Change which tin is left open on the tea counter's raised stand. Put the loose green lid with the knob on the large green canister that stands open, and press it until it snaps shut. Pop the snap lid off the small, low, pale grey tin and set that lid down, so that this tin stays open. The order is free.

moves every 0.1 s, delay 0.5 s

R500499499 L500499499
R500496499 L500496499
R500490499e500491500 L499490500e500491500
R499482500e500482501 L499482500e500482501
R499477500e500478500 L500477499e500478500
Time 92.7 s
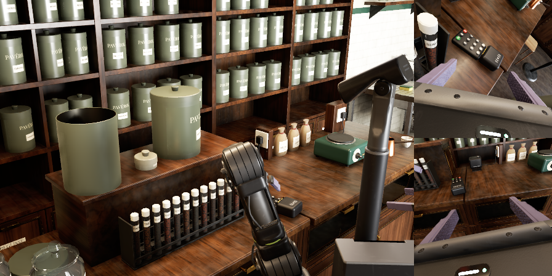C520 R671687608442533575576488564110e675611502 L554690631543563565590473467110e524612509

R500478499e500479499 L501478499e500479499
R500482499e501480501 L500482499e500480501
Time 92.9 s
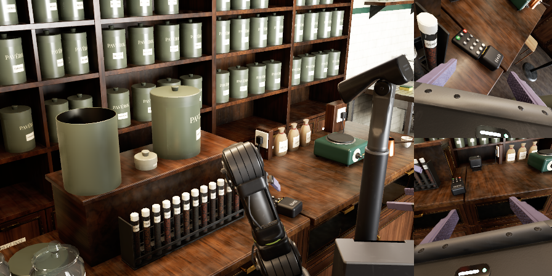C520 R671687608443533575576489564110e675611502 L554689630543563565590473467110e524612509

R500489499e502486503 L500489499e499486502
hold
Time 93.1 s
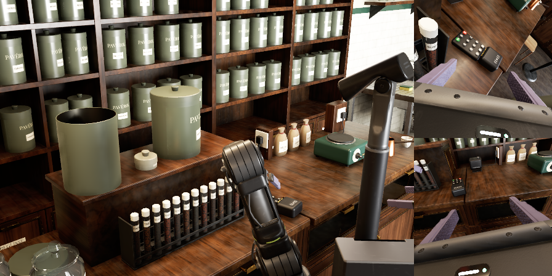C520 R671684608442533575576488564110e675610501 L554686631543563565590473467110e524610509

hold
hold
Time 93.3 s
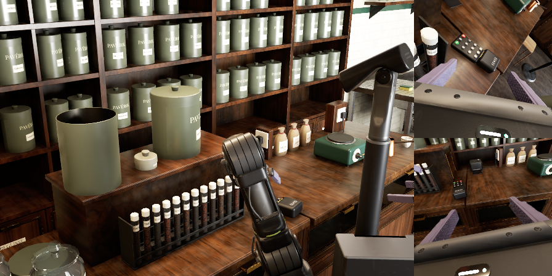C520 R671679608443533575576488564110e675605501 L554681631543563565590473467110e524605509

hold
hold
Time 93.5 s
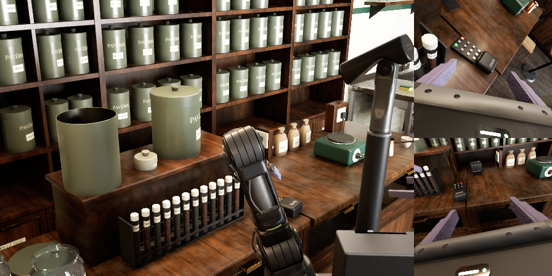C520 R671675608443533575576488564110e675601501 L554677630543563565590473467110e524601509

R490497502499498499500 L495494501503498500500
R479496506497496499500 L490487504506496500493
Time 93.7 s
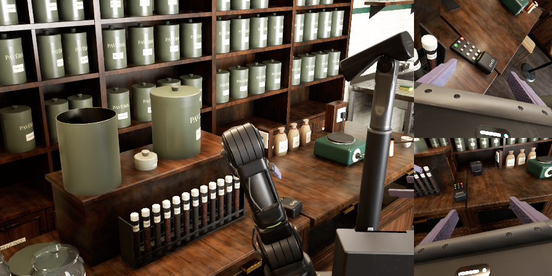C520 R671675608442533575576489564110e675599502 L554677630543563565590473467110e524599509

R466494509496494498500 L484481507509493500500
R455493512495492498500 L477477510511491500487
R445491513494492497500 L468474513511488502500
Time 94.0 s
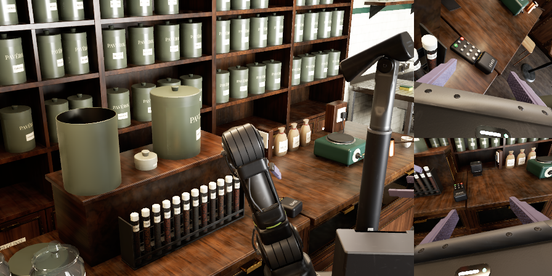C520 R671675608442533575576489564110e675599502 L554677630543563565590473467110e524599509

R439491512494492496500 L461474515511485503492
R438491509495492497500 L457478513509483503500
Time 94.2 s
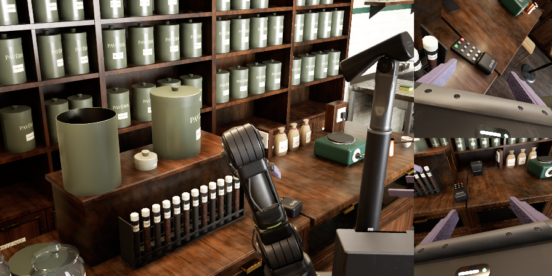C520 R670675609442534574575489565110e675599502 L553676631542562566591473468110e524599508

R437491507495493497500 L456482510507481504494
R437492504496495497500 L456484506506480505500
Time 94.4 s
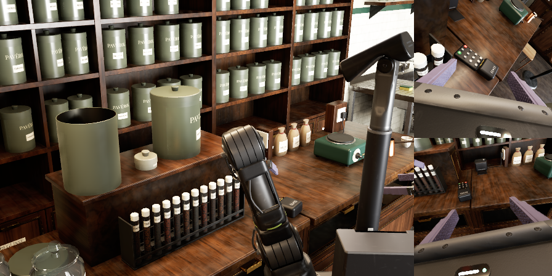C520 R662673611439537570572490568110e674599502 L550672633538557572592475471108e523600506

R437493501497496498497 L456485502505481505494
R436493499498496499500 L456484498504481505500
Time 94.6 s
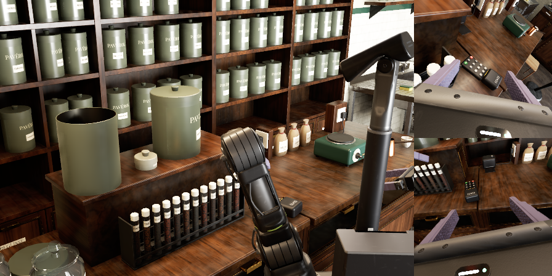C520 R650672614435541564567492573110e674599502 L543667636531551580595479477097e523600503

R436493497499496499500 L456483494503480505494
R437493495500496500500 L455483489502481505500
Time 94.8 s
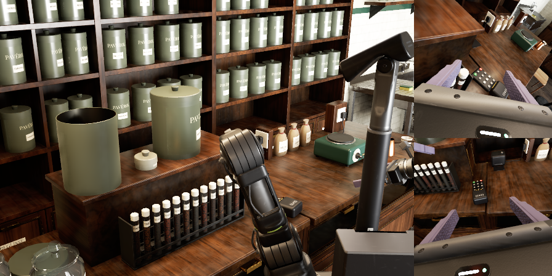C520 R636670617433546558562493578110e674599503 L534662639519546587598482488091e522601501

R437492494501497501500 L454483484500482504494
R437492493502498502500 L455485481498484503500
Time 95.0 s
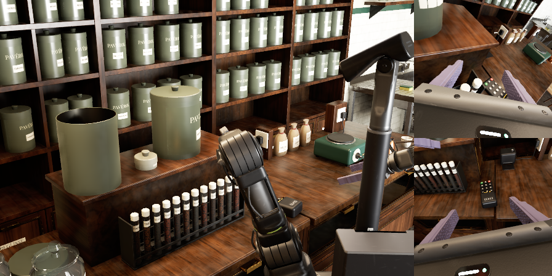C520 R622668618431550553559495581110e674599505 L524659641504543590599486502085e521601499

R436492493502497503500 L457486479497485502495
R436493492503497504500 L458485479496486501500
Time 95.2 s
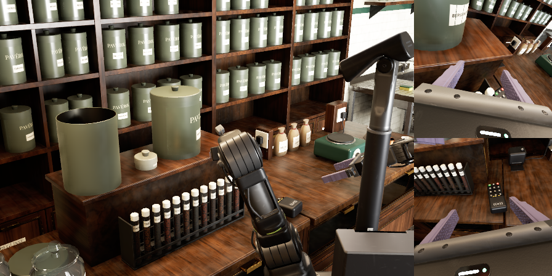C520 R608667618430551550556496583110e674599509 L514655641490540591598489516079e522601498

R437494491503498504497 L457485480494488500500
R438495489503498504500 L457484482493490498500
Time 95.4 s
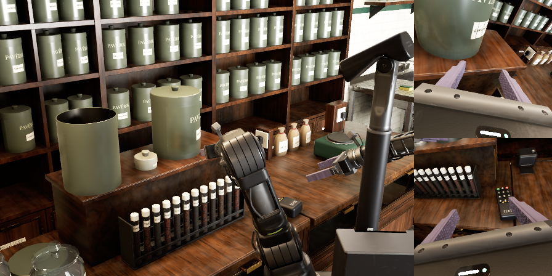C520 R590665617429552547553496585107e673599516 L501651638472537588594493533069e524601496

R436495488503498504500 L458484483492490497500
R437495489503498505500 L460486485491492495500
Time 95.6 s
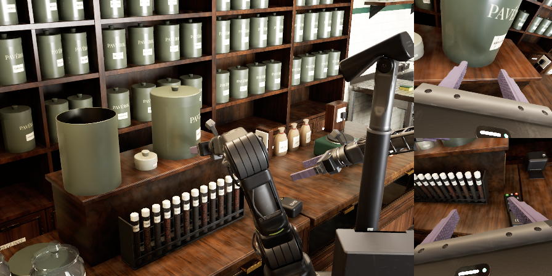C520 R579664616428550547552495585107e672599519 L493649635463538585591495542067e525601495

R437495488503498505500e472517539 L462487487490493493497
R438494489503498506500e466518536 L465489490489494491500
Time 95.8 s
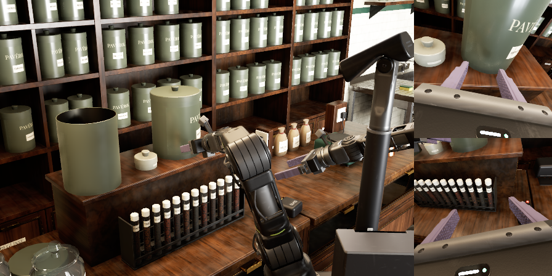C520 R565662615425548546550495586107e670600526 L484645630454540579586497552062e526601494

R438495488503498506500e463523535 L470491492488496490500
R438495490503499508500e460529536 L481495496488498489500
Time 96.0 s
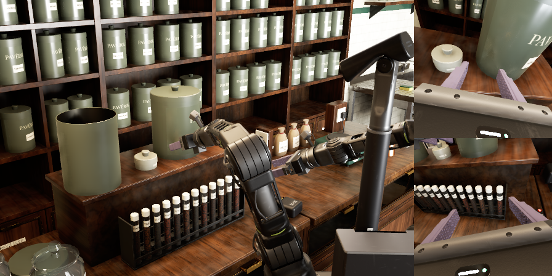C520 R551662613423545546549494587107e666602534 L474642626449545573581499558062e526601494

R438495493504500510500 L492498498489500490500
R437494497505500512500 L499500499492501493500
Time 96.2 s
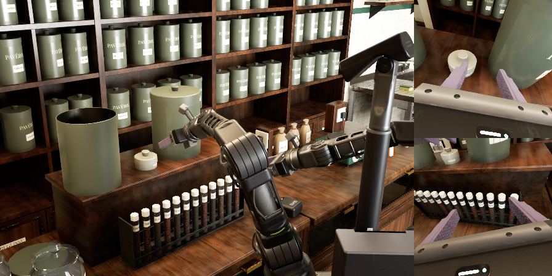C520 R536661610421541545547494588107e661605543 L464639623446552566577500563062e524601496

R438495501505501513500 L502501499496501495500
R446496507505502514500 L502500499498500497500
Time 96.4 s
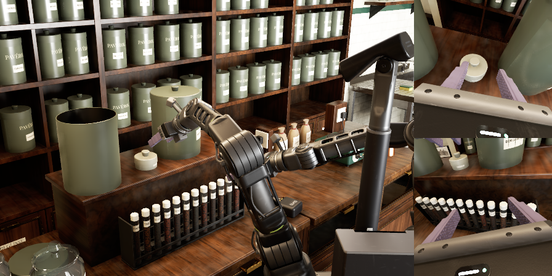C520 R522660608419537545546494588104e653608550 L456637621447561559574500567062e522601502

R456496512505503514500
R471498514504503512500
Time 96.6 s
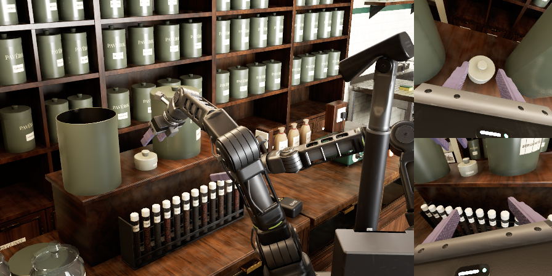C520 R508659605416532545546495589104e644614557 L451636620452571551573500568059e521601509

R483500512503502508500
R493500507
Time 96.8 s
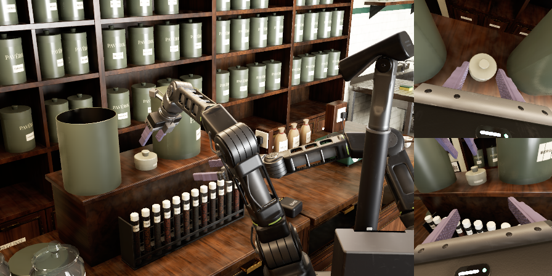C520 R493657605414523546546496589104e634622564 L451636620457577547574500567059e520601515

hold
hold
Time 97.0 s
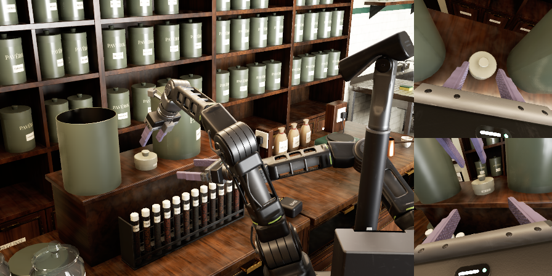C520 R480656606413513548548498588104e623633568 L451637620459579546574500567059e520601517

hold
hold
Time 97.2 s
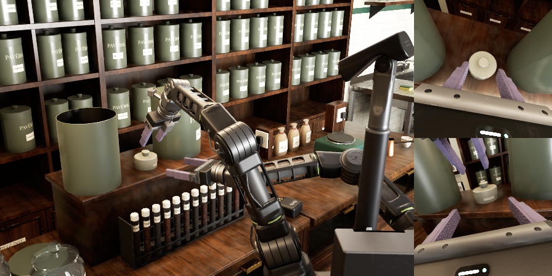C520 R473656609413504550550500587104e616641569 L451637620459579545574500567059e520601517

R502499499 L502498498
R503499498 L502498497
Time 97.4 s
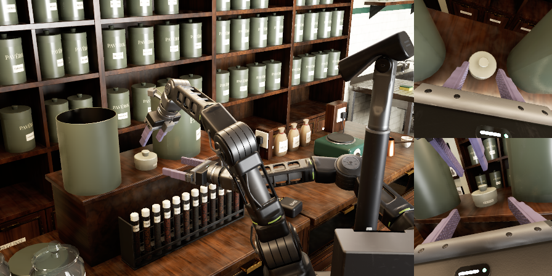C520 R471656611414501551551500586104e613645570 L451637620459579545574500567059e520601517

L502498497
hold
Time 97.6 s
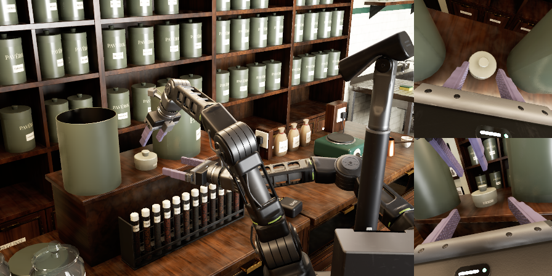C520 R471656611414501550550500586104e613645570 L451637620459579545574500567059e520601517

hold
L498504503
L495510507500500501495
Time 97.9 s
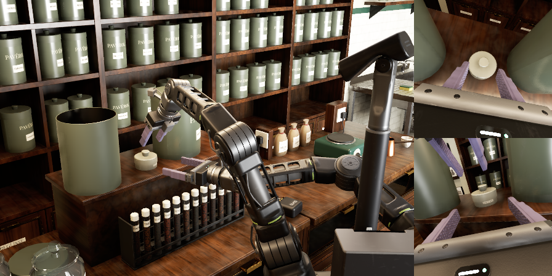C520 R471656611414501550550500586104e614645570 L451636620459579545574500567059e520601517

L492515511
L491517512501500500492
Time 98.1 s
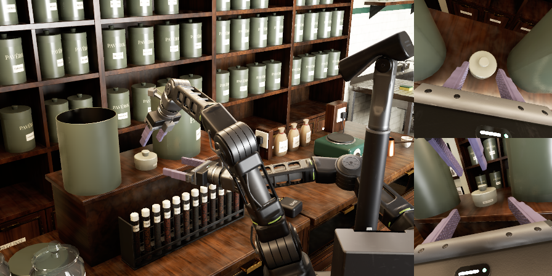C520 R471656611414501550550500586104e614645570 L451636620459579545574500567059e520601517

L492516511
L494512508500500501497
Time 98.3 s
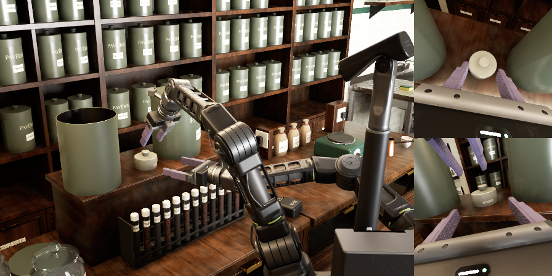C520 R471656611414501550550500586104e614645570 L451636620459579545574500567059e520601517

L495510506
L496509504501500500497
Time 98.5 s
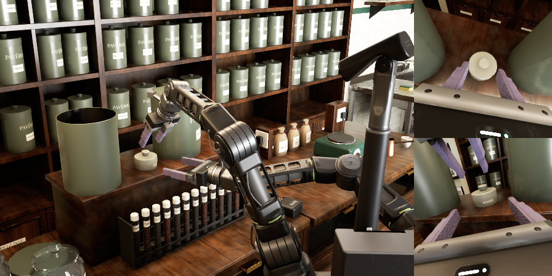C520 R471656611414501550550500586104e614645570 L450639622458579545574500567059e520601519

L497507503
L498506502
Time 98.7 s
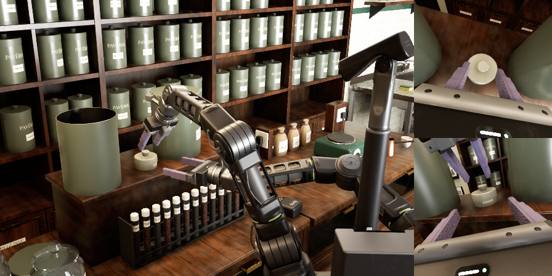C520 R471656611414501550550500586104e614645570 L447643625459579545574500567052e520601522

L499503501
hold
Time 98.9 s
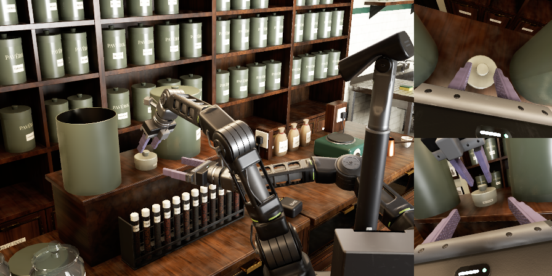C520 R471656611414501550550500586104e614645570 L446646627458579545574500567049e520602525

hold
L502498498500500500460
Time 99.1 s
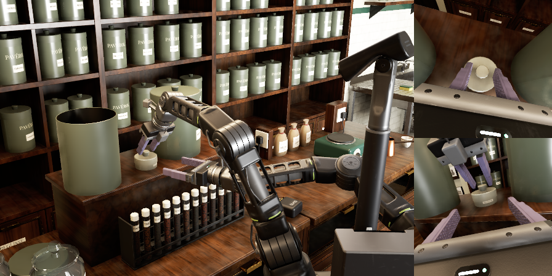C520 R471656611414501550550500586104e614645570 L444649628458579545574500567046e519602526

L502499498500500500460
L501499499500500500460
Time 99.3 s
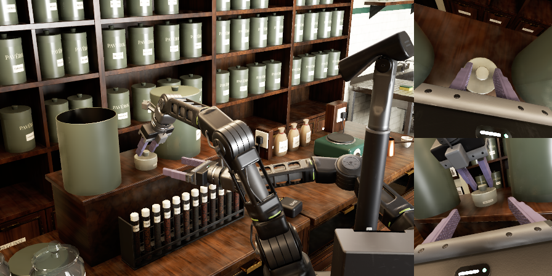C520 R471656611414501550550500586104e614645570 L444650629458579546574500567046e519603527

L501499499500500500460
L501498499500500500465
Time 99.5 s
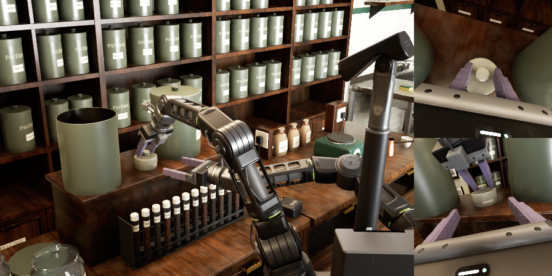C520 R471656611414501550550500586104e614645570 L443651629458579546574500567046e519603528

hold
hold
hold
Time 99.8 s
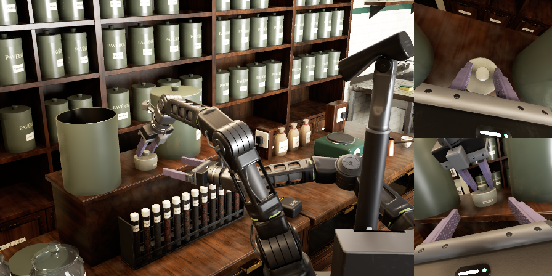C520 R471656611414501550550500586104e614645570 L444651629458579546574500567044e519603527

hold
hold
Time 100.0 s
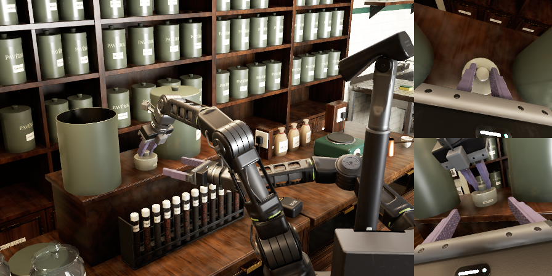C520 R471656611414501550550500586104e614645570 L444651629459579546574500567028e519603528

hold
hold
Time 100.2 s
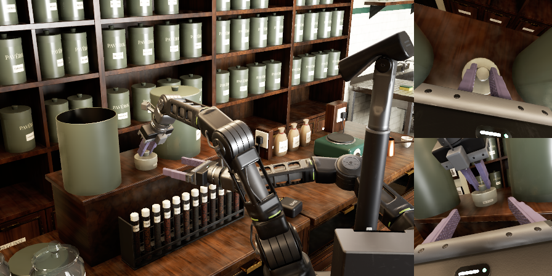C520 R471656611414501550550500586104e614645570 L443651629459579546574500567027e519603528

L502498498
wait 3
R494501503 L503493498
R486504508 L505488497
R481505511 L510490493
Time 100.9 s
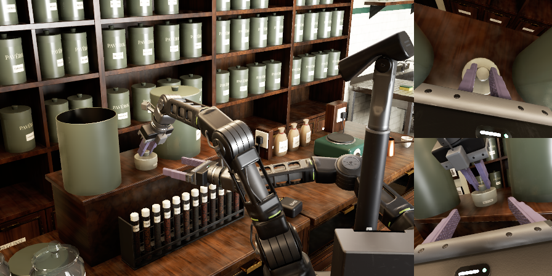C520 R471656611414501550550500586104e614645570 L444651629459579546574500567027e519603528

R480505512 L515495491
R483503509 L518496490
R486501507501501501497 L517496490
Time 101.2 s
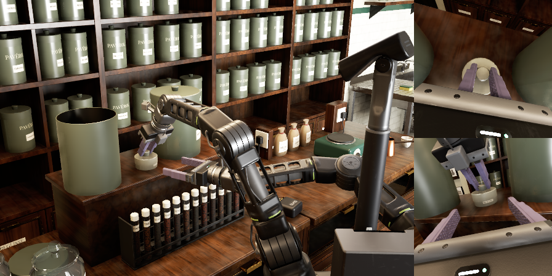C520 R471656611414501550550500586104e614645570 L444650629459579546574500567027e519603528

R487500507 L516497491
R487500507500500500500 L513498492
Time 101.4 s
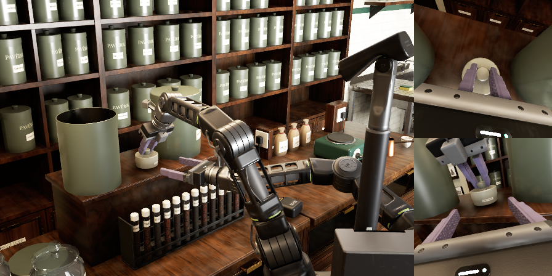C520 R468657613414501551551500586104e610647569 L444648629459579546574500567027e519603527

R488500507 L508498495
R491498505
